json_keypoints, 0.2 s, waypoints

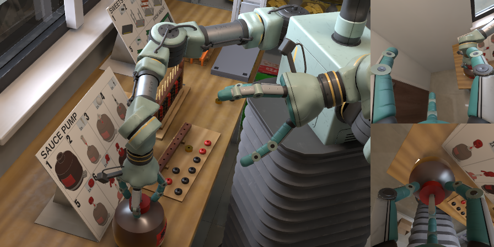R 535 60 157, 0 0 -100, -39 -92 0, 60, tips 0 -38 146, 33 19 147, -33 19 147. L 414 255 556, 90 -25 -37, -29 -95 -7, 142, tips 0 82 147, 71 -41 147, -71 -41 147. Base. Camera 727 861 1079, -27 -73 -63, -95 30 6
{"right": {"points": [535.6, 60.5, 276.6, 551.0, 97.0, 156.5, 519.9, 23.7, 156.6], "thumb": [0.0, -37.6, 146.5], "index": [32.9, 18.7, 146.7], "middle": [-32.8, 19.3, 146.8]}, "left": {"points": [306.3, 285.1, 600.3, 390.0, 177.9, 550.7, 437.5, 332.5, 561.5], "thumb": [0.0, 82.0, 146.6], "index": [71.1, -41.1, 146.5], "middle": [-71.1, -41.0, 146.5]}, "base": [0.0, 0.0, 0.000]}

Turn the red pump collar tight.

{"right": {"points": [536.1, 60.0, 277.1, 529.8, 96.3, 157.1, 542.0, 23.2, 157.2], "thumb": [0.0, -33.6, 146.5], "index": [28.9, 16.7, 146.8], "middle": [-28.8, 16.3, 146.8]}, "left": {"points": [306.4, 285.2, 600.5, 390.0, 178.0, 550.6, 437.6, 332.6, 561.5]}}
